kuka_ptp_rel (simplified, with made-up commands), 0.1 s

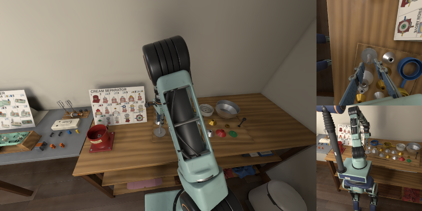R joints -22 38 -20 103 18 43 62, 517 59 141, -1 0 -100, 94 34 -1, 36. Torso joints 418. Base. Camera 3 126 761, 74 -8 -67, -11 -99 0

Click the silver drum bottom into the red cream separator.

PTP_REL {A1 0.15, A2 0.72, A3 0.35, A4 0.22, A5 0.34, A6 -0.96, A7 -0.19}
